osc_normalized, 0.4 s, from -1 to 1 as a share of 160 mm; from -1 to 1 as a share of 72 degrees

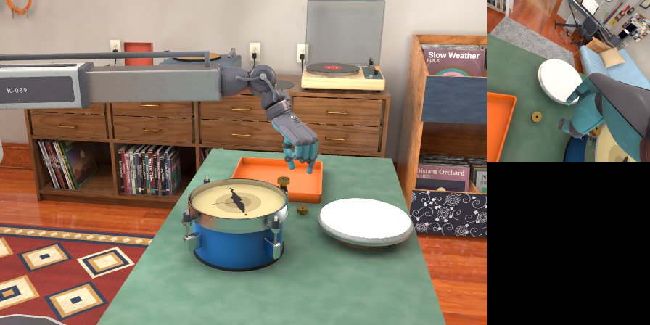R 882 -238 139, 0 1 -100, 63 -78 -1, 15, tips 15 23 122, 15 72 123, 6 36 87, -9 31 79, -18 32 70. Base. Camera 444 -1351 592, 24 91 -35, 97 -25 0

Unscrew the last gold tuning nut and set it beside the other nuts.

[-0.225, -0.204, 0.343, -0.002, 0.005, -0.375, 0.62, 0.000, 0.000, 0.000, 0.000, 0.000, 0.000, 0.000, 0.000, 0.000, 0.000, 0.001, -0.006, 0.000, 0.000, 0.000, 0.000, 0.000, 0.000]
